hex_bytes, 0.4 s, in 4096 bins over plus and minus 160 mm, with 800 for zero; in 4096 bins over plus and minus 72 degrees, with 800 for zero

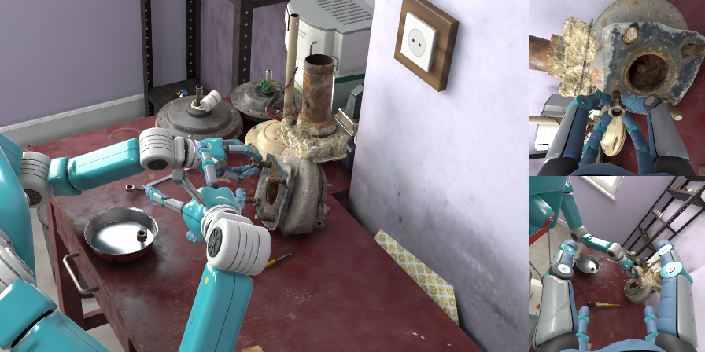R -65 850 1079, -32 29 90, 94 19 27, 126, tips 0 -73 123, 72 0 123, 0 72 123, -72 0 123. L 27 1100 1507, 92 30 26, 14 37 -92, 22, tips 0 18 123, 19 0 124, 0 -17 123, -17 0 123. Camera 1227, 3 60 80, 100 -5 0

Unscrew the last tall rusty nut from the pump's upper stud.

8008008008008008000008008008008008008008008008008008008008007F38097FB800D54B6E80084980984A8007FE8007C78067C580080C
